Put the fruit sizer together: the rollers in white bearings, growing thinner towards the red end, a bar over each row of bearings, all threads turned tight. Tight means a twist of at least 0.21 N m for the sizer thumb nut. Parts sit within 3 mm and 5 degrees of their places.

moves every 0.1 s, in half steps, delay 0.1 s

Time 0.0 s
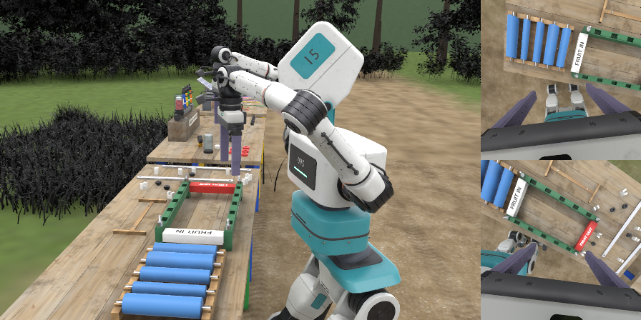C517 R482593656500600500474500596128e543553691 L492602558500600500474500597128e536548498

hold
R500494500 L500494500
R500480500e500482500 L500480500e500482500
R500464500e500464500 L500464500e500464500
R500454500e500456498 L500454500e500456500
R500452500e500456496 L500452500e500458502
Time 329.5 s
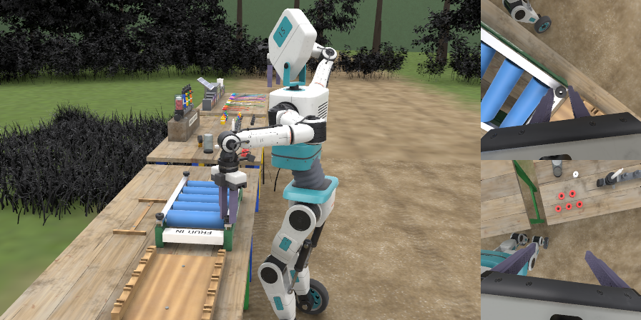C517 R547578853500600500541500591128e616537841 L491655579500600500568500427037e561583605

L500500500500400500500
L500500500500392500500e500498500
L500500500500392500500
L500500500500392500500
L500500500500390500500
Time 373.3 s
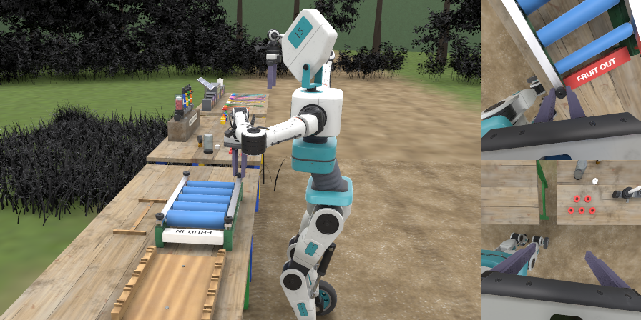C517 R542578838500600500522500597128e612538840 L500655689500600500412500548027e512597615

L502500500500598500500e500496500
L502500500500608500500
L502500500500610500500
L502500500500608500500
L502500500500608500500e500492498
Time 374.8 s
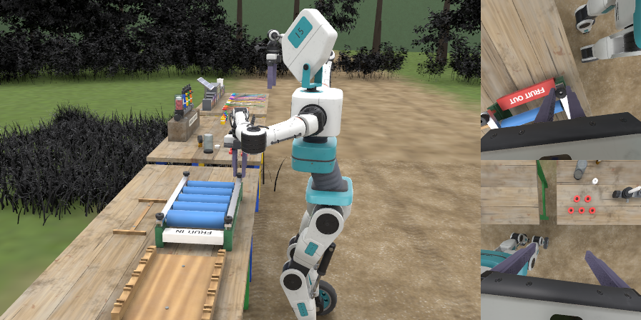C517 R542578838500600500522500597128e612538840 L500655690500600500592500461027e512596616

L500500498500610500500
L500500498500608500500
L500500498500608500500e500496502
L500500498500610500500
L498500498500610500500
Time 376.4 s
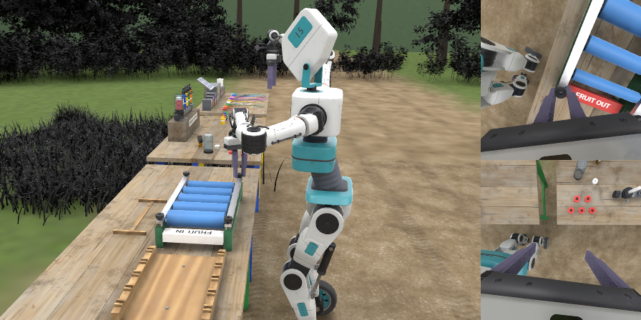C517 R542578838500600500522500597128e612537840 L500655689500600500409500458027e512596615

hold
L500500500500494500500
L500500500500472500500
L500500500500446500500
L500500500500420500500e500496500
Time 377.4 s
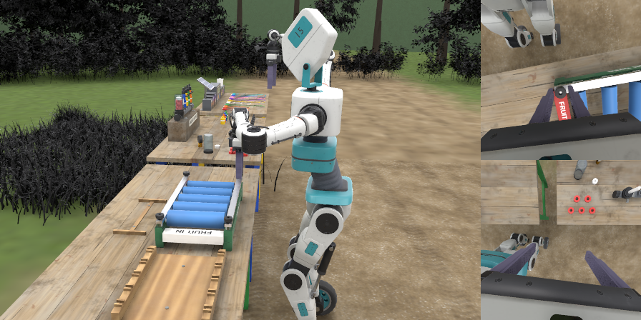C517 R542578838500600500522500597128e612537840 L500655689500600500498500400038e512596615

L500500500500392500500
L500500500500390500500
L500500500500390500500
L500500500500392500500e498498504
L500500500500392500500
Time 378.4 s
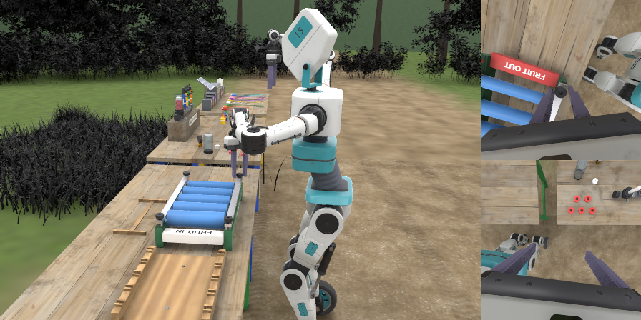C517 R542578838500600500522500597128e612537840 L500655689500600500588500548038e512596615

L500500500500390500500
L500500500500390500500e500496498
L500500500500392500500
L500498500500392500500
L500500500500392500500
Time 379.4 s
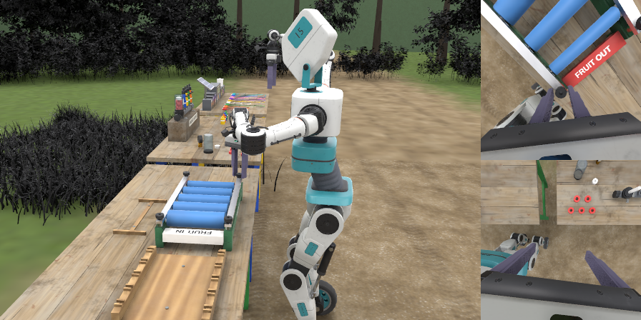C517 R542578838500600500522500597128e612538840 L500655689500600500416500555038e511596616

L502500500500462500500
L500500500
hold
L500500500500500500463
hold
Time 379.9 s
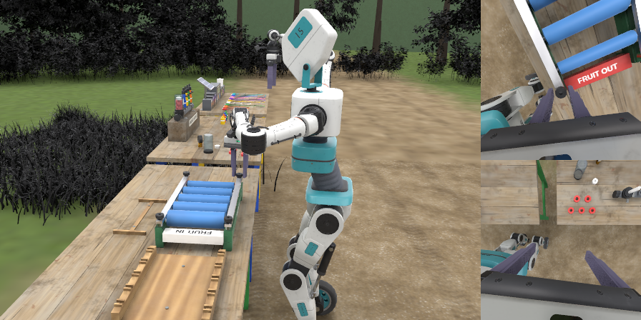C517 R542578838500600500522500597128e612538840 L500655689500600500406500533038e512596616

hold
hold
L500500500500506500500
L500500500500528500500
L500500500500554500500
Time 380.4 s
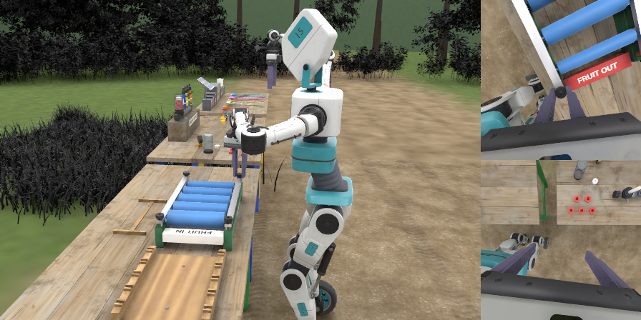C517 R542578838500600500522500597128e612538840 L500655689500600500407500538027e512596616

L500500500500580500500
L500500500500600500500
L500500500500608500500
L500500500500608500500e500494500
L500500500500608500500
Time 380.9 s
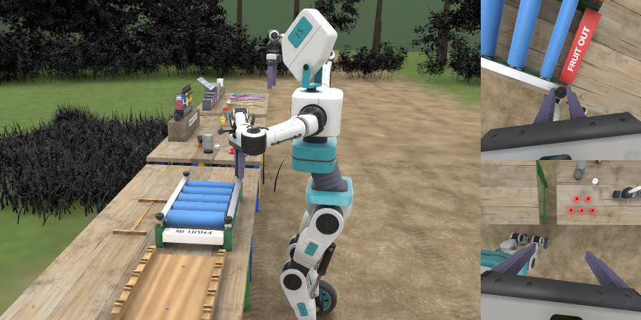C517 R542578838500600500522500597128e612538840 L500655689500600500468500595027e512597616

L500500500500610500500
L500500500500610500500
L500500500500608500500
L500500498500608500500
L500500498500610500500e500492500
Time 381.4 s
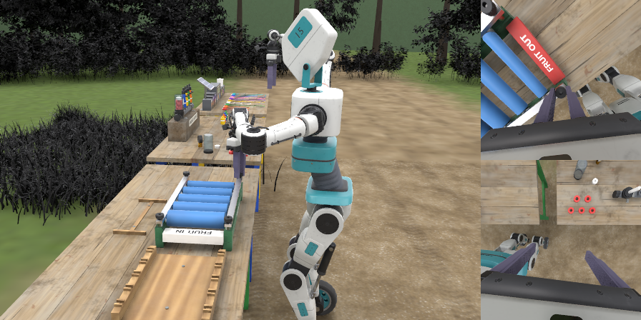C517 R542578838500600500522500597128e612538840 L500655689500600500566500575027e512597616

L500500498500610500500
L500500498500608500500
L500500498500608500500
L500500498500610500500
L500500498500610500500
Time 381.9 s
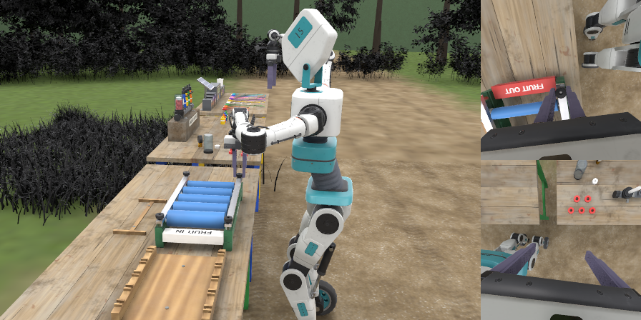C517 R542578838500600500522500597128e612538840 L500655689500600500598500481027e512596616

L500500498500610500500e500494500
L500500498500608500500
L500500498500608500500
L500500498500610500500
L500500498500610500500
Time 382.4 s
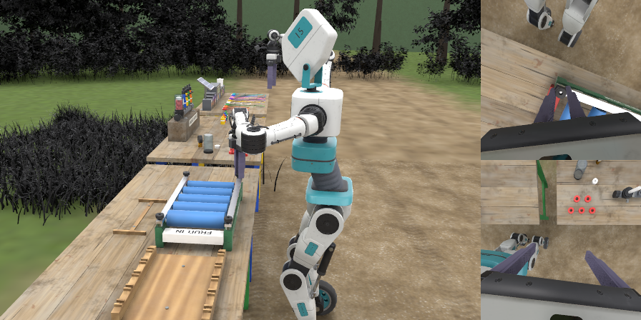C517 R542578838500600500522500597128e612538840 L500655689500600500533500406027e512596615

L500500500500608500500e500494498
L500500500500608500500
L500500500500610500500
L500500500500606500500
L500500500500590500500
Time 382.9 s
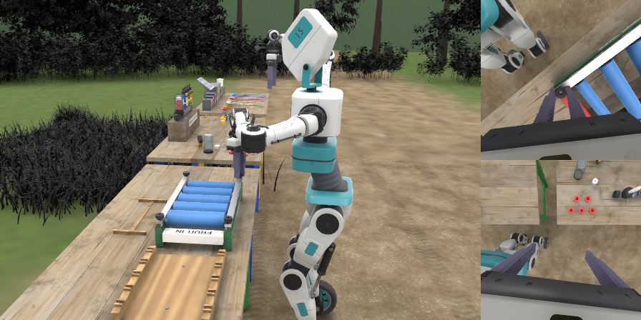C517 R542578838500600500522500597128e612538840 L500655689500600500443500418027e511595616

L500500500500568500500
L500500500500538500500
hold
hold
L500500500500500500510
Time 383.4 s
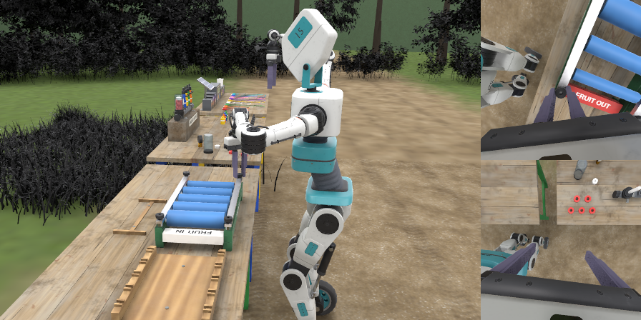C517 R542578838500600500522500597128e612538840 L500655689500600500410500457027e511596616

hold
hold
hold
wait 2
L500500500500496500500
L500500500500474500500
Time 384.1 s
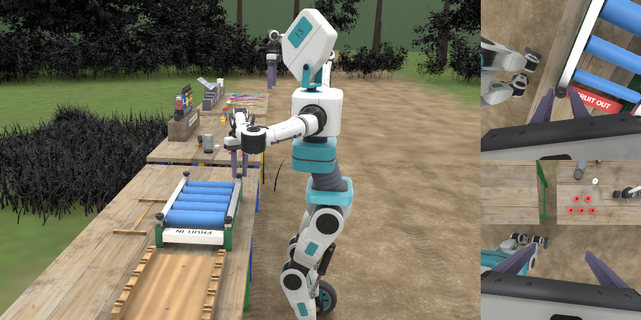C517 R542578838500600500522500597128e612538840 L500655689500600500410500457037e511596616

L500500500500446500500
L500500500500418500500e500494500
L500500500500400500500
L500500500500394500500
L500500500500392500500
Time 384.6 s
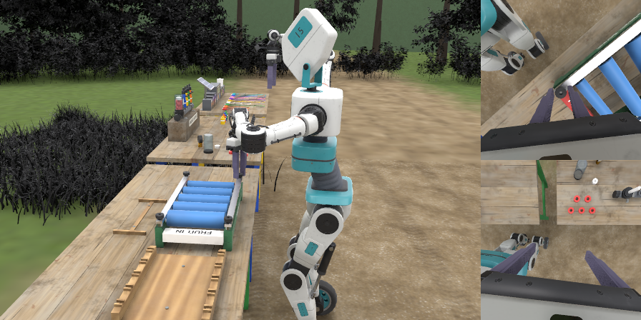C517 R542578838500600500522500597128e612537840 L500655689500600500449500414037e511595616

L500500500500390500500
L500500500500390500500
L500500500500392500500e500498500
L500500500500392500500
L500500500500390500500
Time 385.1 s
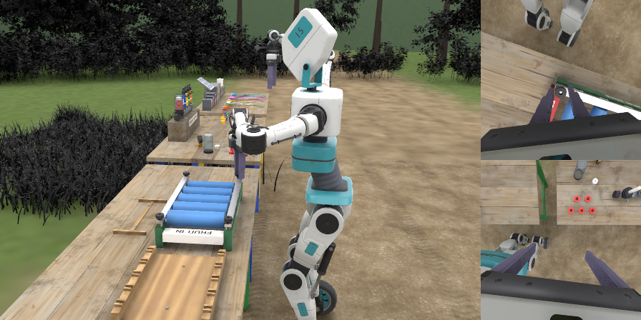C517 R542578838500600500522500597128e612538840 L500655689500600500539500408037e512596615

L500500498500390500500
L500500500500392500500e500498500
L500500500500392500500
L500500500500392500500
L500500500500390498500e498500504
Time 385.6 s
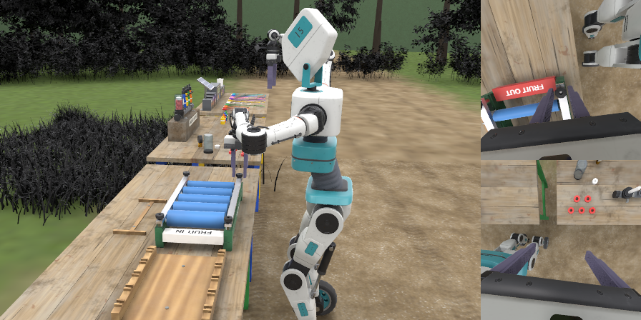C517 R542578838500600500522500597128e612537840 L500655689500600500600500498037e512596615

L500500500500390498500
L500500500500392500500
L500500500500392500500
L500500500500390500500e500496498
L500500500500390500500
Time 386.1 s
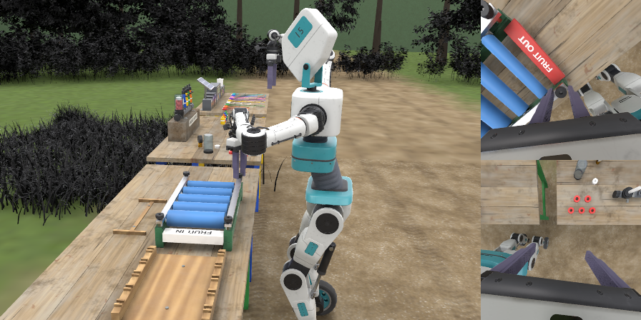C517 R542578838500600500522500597128e612537840 L500655689500600500552500585037e512597615

L500500500500392500500
L502500500500392498500
L500500500500392500500
L500500502500390500500e500498498
L500500502500394500500
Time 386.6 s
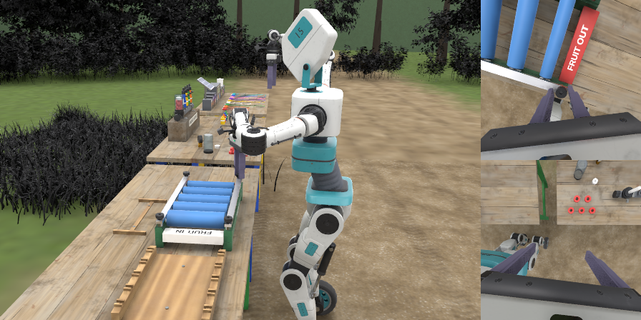C517 R542578838500600500522500597128e612538840 L500655689500600500452500588037e512597616

L500500500500412500500
L500500500500432500500
L500500500500462500500
L500500500
hold
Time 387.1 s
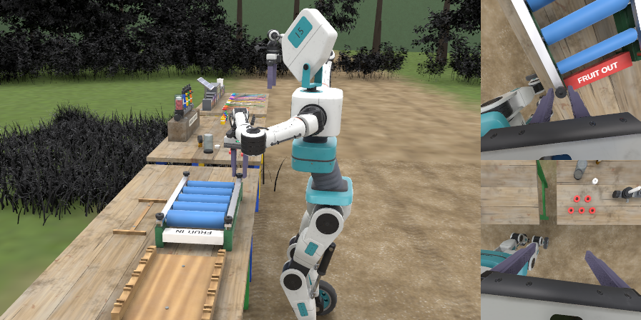C517 R542578838500600500522500597128e612538840 L500655689500600500406500534037e511597616

L500500500500500500463
hold
hold
hold
hold
hold
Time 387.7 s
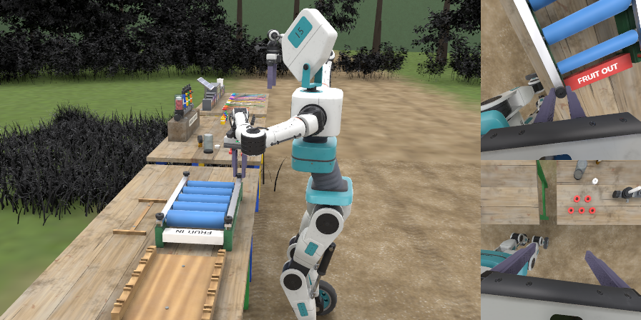C517 R542578838500600500522500597128e612538840 L500655689500600500406500533027e511597616

L500500500500506500500
L500500500500528500500
L500500500500552500500
L500500500500580500500
L500500500500600500500e500490498
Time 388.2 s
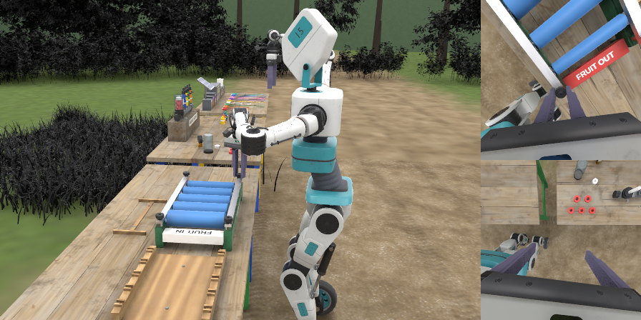C517 R542578838500600500522500597128e612538840 L500655689500600500419500559027e511597616

L500500500500608500500
L500500500500608500500
L500500500500608500500
L500500500500610500500
L500500500500610500500
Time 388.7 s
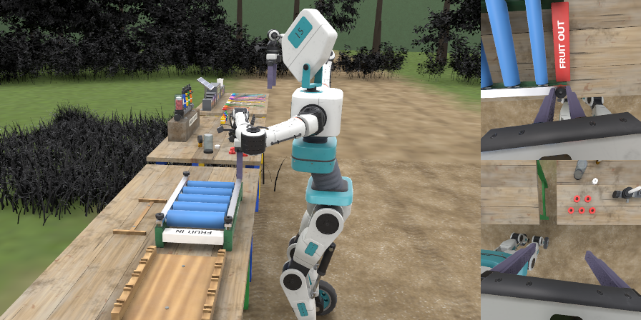C517 R542578838500600500522500597128e612538840 L500655689500600500509500600027e511596616

L500500500500608500500
L500500500500608500500e500492500
L500500500500610500500
L500500500500610500500
L500500500500608500500
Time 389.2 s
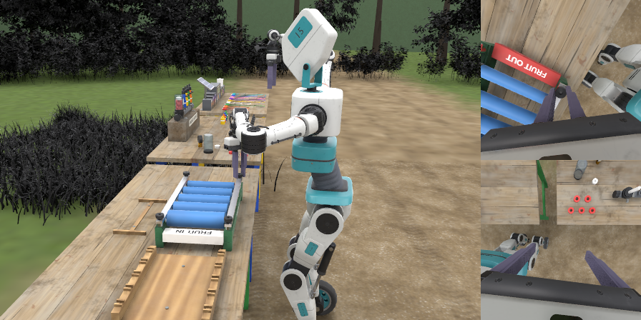C517 R542578838500600500522500597128e612537840 L500655689500600500591500542027e512596615

L500500500500608500500
L500500500500610500500
L500500500500610500500
L500500500500610500500e500492498
L500500500500610500500
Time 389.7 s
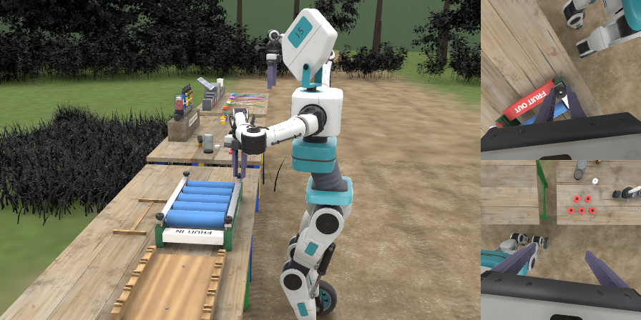C517 R542578838500600500522500597128e612538840 L500655689500600500587500452027e512596615

L500500500500608500500
L500500500500608500500
L500500500500610500500
L500500500500610500500
L500500500500608500500e500492498
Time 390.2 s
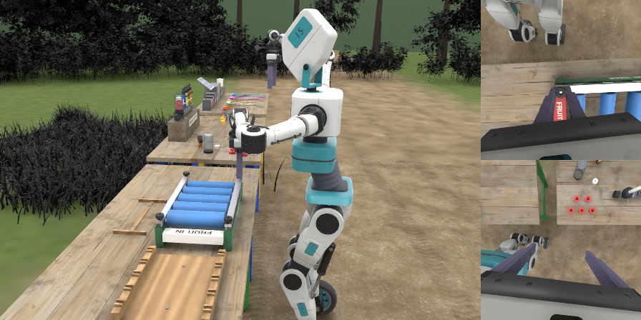C517 R542578838500600500522500597128e612538840 L500655689500600500491500400027e512596616

L500500500500608500500
L500500500500606500500
L500500500500590500500
L500500500500568500500
L500500500500538500500
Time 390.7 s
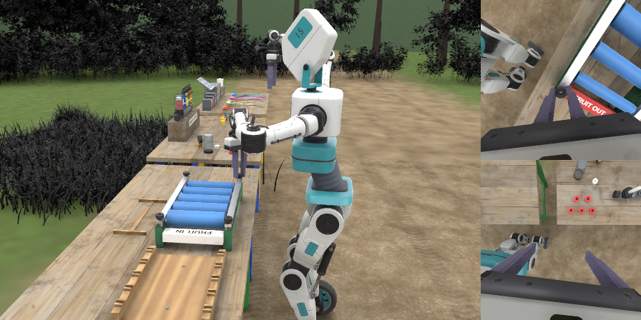C517 R542578838500600500522500597128e612538840 L500655689500600500415500448027e511595616

hold
hold
L500500500500500500510
hold
hold
hold
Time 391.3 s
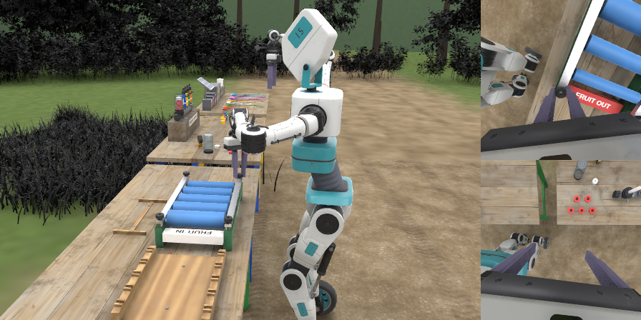C517 R542578838500600500522500597128e612538840 L500655689500600500410500457030e511595616

hold
hold
L500500500500496500500
L500500500500474500500
L500500500500446500500
L500500500500420500500
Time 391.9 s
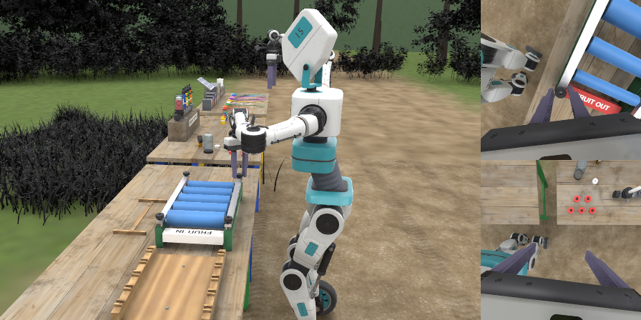C517 R542578838500600500522500597128e612538840 L500655689500600500414500450037e511596616

L500500500500400500500
L500500498500392500500e502496498
L500500498500392500500
L500500500500392500500
L500500500500390500500
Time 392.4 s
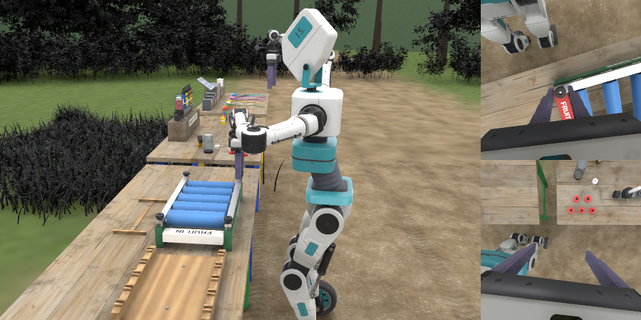C517 R542578838500600500522500597128e612538840 L500655689500600500487500401037e512596615

L500500500500390500500
L502500500498392500500e498498500
L500500500498392500500
L500500500500390500500
L500502500500390500500
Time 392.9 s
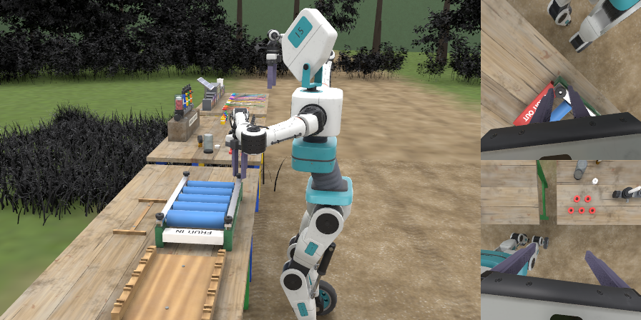C517 R542578838500600500522500597128e612537840 L500655689500600500579500439037e512596616

L500500500500392500500e500494498
L500500502500392500500
L500500500500390500500
L500500500500390500500
L500500500500392500500
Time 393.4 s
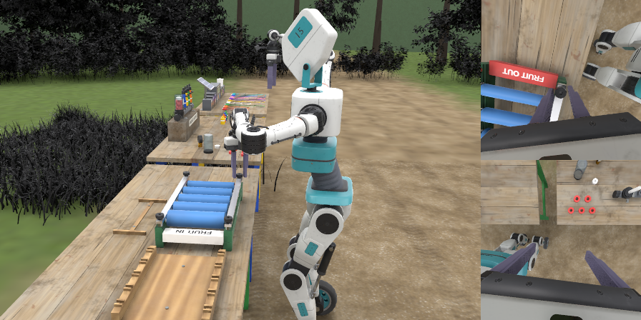C517 R542578838500600500522500597128e612538840 L500656689500600500596500529037e512596616

L500500500500392500500
L500500500500390500500
L500500500500390500500e500496498
L500500500500392500500
L498500500502392500500
